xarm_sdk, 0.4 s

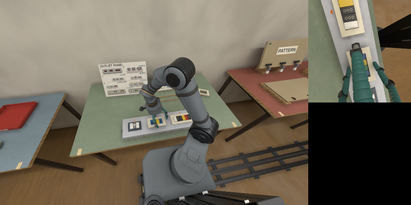R 381 49 77, -11 -25 -96, -85 -48 22, 95. Base. Camera 16 156 762, 62 -11 -78, -17 -99 0
arm.set_servo_cartesian([381.1, 49.4, 76.6, 167.2, -9.1, -58.2])
arm.set_gripper_position(633)
base.move(0.0, 0.0, 0.0)

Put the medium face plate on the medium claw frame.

arm.set_servo_cartesian([379.5, 49.8, 71.4, 172.1, -12.0, -59.1])
arm.set_gripper_position(602)
base.move(0.0, 0.1, 0.0)
